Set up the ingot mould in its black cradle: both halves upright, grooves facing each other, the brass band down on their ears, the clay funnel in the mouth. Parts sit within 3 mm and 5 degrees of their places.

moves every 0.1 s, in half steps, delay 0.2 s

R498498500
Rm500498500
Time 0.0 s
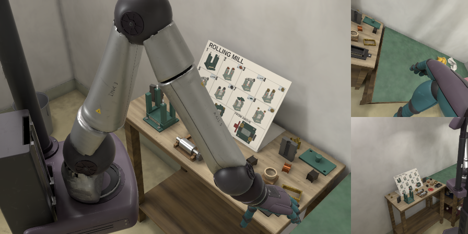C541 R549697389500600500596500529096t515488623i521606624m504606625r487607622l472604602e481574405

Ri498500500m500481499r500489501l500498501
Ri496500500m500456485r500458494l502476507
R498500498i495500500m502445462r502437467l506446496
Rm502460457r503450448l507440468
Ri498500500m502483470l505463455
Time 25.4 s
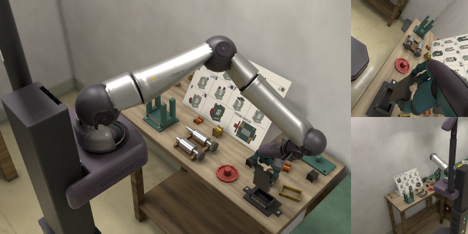C541 R568737457500600500435500576036t515513624i515582625m506545562r490542556l478541551e525638477

hold
hold
hold
hold
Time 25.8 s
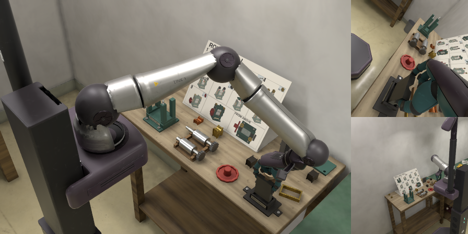C541 R569742455500600500433500575036t516513624i515582625m506545562r490543556l478541551e527643474

hold
hold
R498494502
R496494504
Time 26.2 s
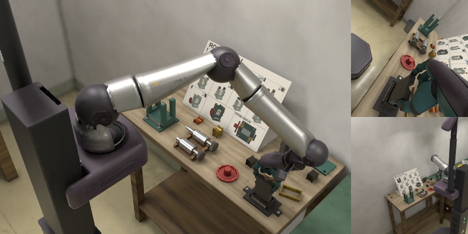C541 R568742455500600500433500575036t516513624i515582625m506545562r490543556l478541551e527643474

hold
hold
hold
hold
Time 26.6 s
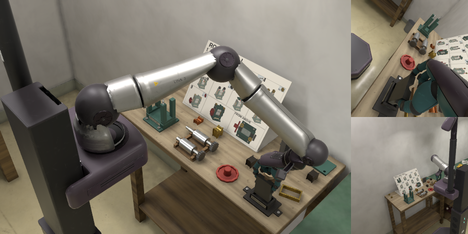C541 R568742455500600500433500575036t516513624i515582625m506545562r490543556l478541551e527643474

R498498498
R498500498
R498504498
R496508500
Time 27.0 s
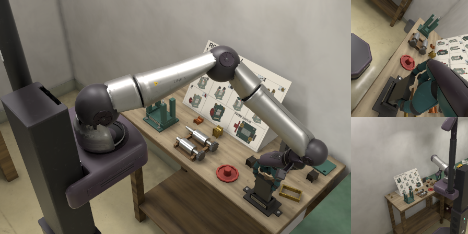C541 R568742455500600500433500575036t516513624i515582625m506545562r490543556l478541551e527643474

R496510500
R496510500
R498510500
R498508498
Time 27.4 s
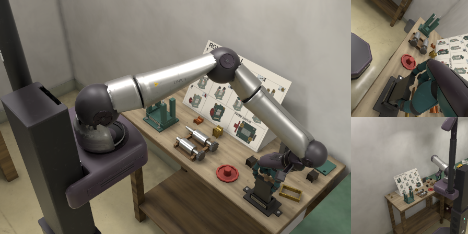C541 R568744455500600500433500575036t516513624i515582625m506545562r490543556l478541551e527644474

R498510500
R496508500
R496508500
R496508500
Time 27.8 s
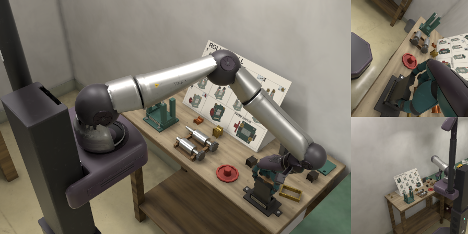C541 R568746455500600500433500575036t516513624i515582625m506545562r490543556l478541551e527645474

R498510500
R498510500
R498508500
hold
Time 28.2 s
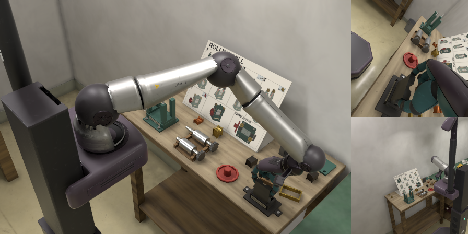C541 R568748455500600500433500575036t516513624i515582625m506545562r490543556l478541551e527647473

hold
R498496500
hold
hold
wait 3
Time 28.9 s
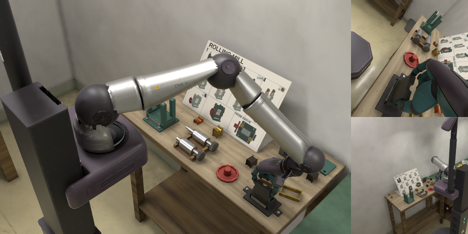C541 R568749455500600500433500575036t516513624i515582625m506545562r490543556l478541551e528648473

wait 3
R498498500t500510499i501490499
Rt499500500i500499500
Rt500498500i500502500
Rt500496500i500504500
Rt500492500i500508500m500499503r500499502l500499501
Rm500499506r500500504l501498505
Ri500503500r500499504l500499504
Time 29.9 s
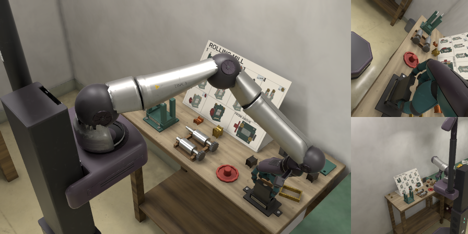C541 R568749455500600500433500575040t515510624i515584625m506545562r490543556l478541551e528648473

Rt500499500m500500506l500499503
R496490500m500500506r500497504l500500502
R496472500r500498504
R496450500500504500500r500499505l501500502
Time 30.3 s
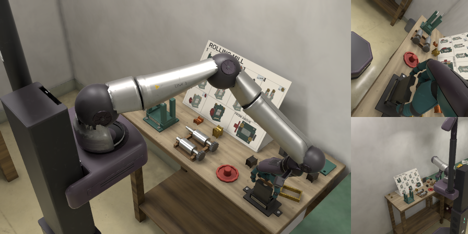C541 R568749455500600500433500575049t515503625i515590625m506544569r490542560l478540555e528648473

R498432500500514500500m500500501r500500502
R500428502500526500500r500500502l500500502
R502436504498540500500l500500502
R503446506498548502500
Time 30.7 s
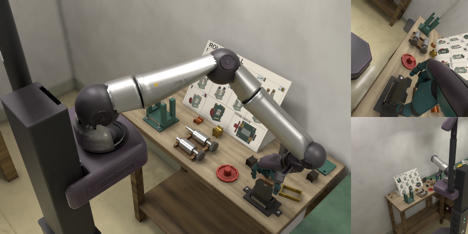C541 R568744455500600500435500576049t515503625i515590625m506544574r490540565l479539557e527643474

R505454510500552504500
R507456513500552504500
R507458515502552504500
R509460517500552504500
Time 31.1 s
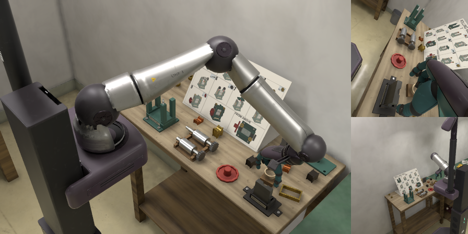C541 R569734456499600499454500589049t515503625i515590625m506544574r490540566l479539559e525635475

R510462519501552506500
R514466521501552506500
R516468523501552506500
R516470525501552506500
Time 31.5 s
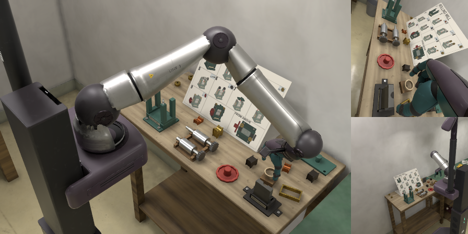C541 R570728459496600500482499598049t515503625i515590625m506544574r490540566l479539559e523628476

R516472527501552506500
R518476530503552506500
R519478532503552506500
R521482532503552506500
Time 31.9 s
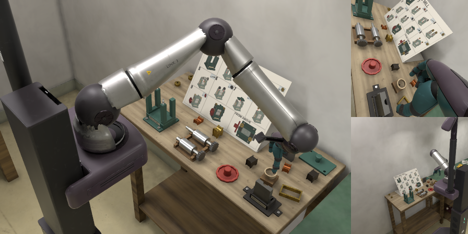C541 R573723463493600502510498599049t515503625i515590625m506544574r490540566l479539559e520623478

R521484534503552506500
R521490534505552506500
R521492534505552506500
R521496534506552504500
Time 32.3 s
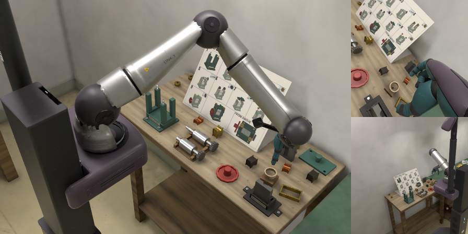C541 R576720468490599507538498592049t515503625i515590625m506544574r490540566l479539559e517619480

R521498534506552504500
R519502534506552504500
R521502534508552505500
R521504534508550505500
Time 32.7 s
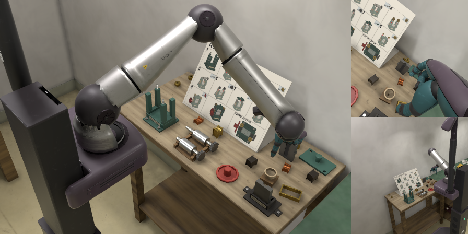C541 R580720474489599513563497578049t515503625i515590625m506544574r490540566l479539559e514617484

R521506534508550505500
R519508534508550505500e479502532
R519510532508552505500
R519512534508552505500
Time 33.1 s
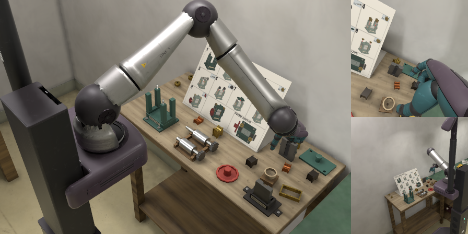C541 R584720480491598519582496557049t515503625i515590625m506544574r490540566l479539559e511616487

R519514532508552505500
R517516532508552503500
R517516532508552503500
R517516532508552501500
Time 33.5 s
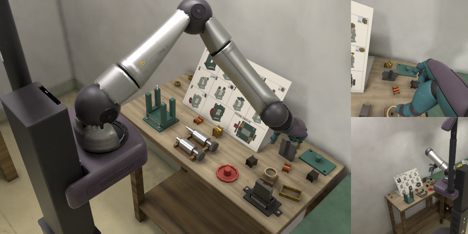C541 R587722486494596526595497531049t515503625i515590625m506544574r490540566l479539559e507616492

R517518534508552501500e479512532
R517520532508552501500e479514532
R517520532508552501500e481516531
R517522532506552500500
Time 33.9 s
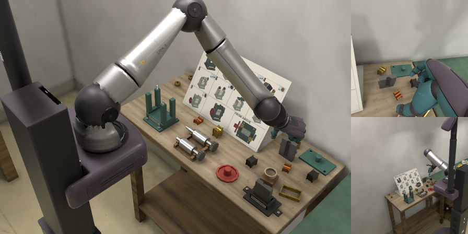C541 R591725491501595531600498503049t515503625i515590625m506544574r490540566l479539559e504617496

R517522532506552500500
R515524531506552499500
R515524531506552499500
R515524533504552498500
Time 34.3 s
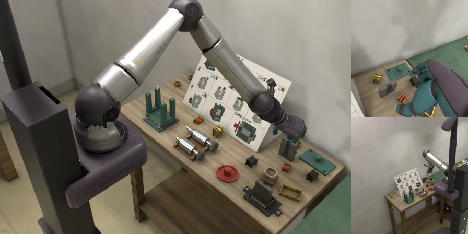C541 R594729496510594533597499474049t515503625i515590625m506544574r490540566l479539559e502619500

R515524531504552498500
R515526531504552498500
R515528531502550498500
R515528531502544498500
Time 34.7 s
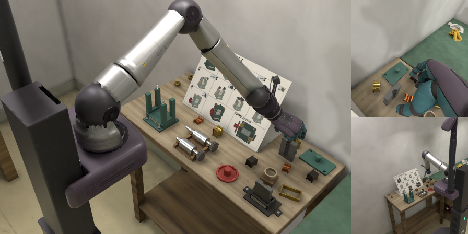C541 R597733502520593532585500448049t515503625i515590625m506544574r490540566l479539559e502621502

R514528527502534498500e518540501
R512524521500522500500e516536499
R507514513500512500500e512522497
hold
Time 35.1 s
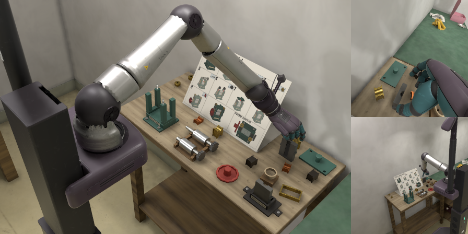C541 R600737507528592527570500428049t515503625i515590625m506544574r490540566l479539559e503627504

hold
hold
hold
hold
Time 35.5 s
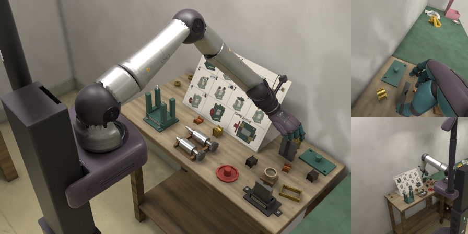C541 R601739508529592525566500425049t515503625i515590625m506544574r490540566l479539559e504630504

hold
R500498496
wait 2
R500514496
R500530496
R500548496
R500554496
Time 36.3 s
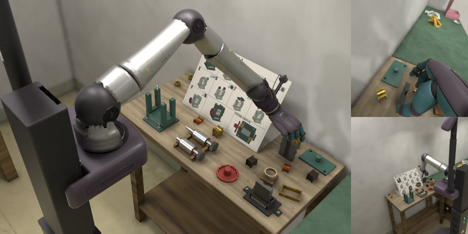C541 R601739508529592525566500425049t515503625i515590625m506544574r490540566l479539559e505630503

R500552498
R498544498
R498530498
hold
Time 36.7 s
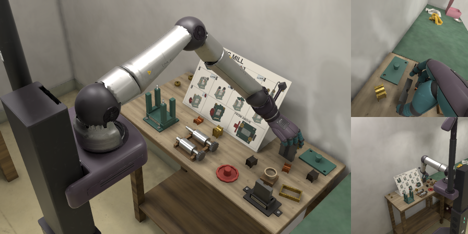C541 R602747508529592525566500425049t515503625i515590625m506544574r490540566l479539559e506637505

hold
hold
hold
Rt500504500i500495500
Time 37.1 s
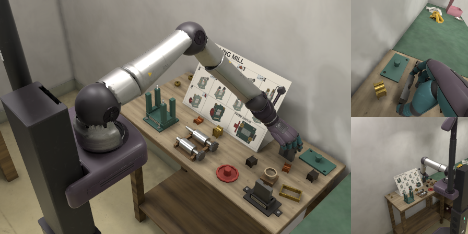C541 R602751508529592525566500425049t515503625i515590625m506544574r490540566l479539559e506641505

hold
Rt500504500i500495500
Rt500504500i500495500
Rt500504500i500495500
Ri500495500
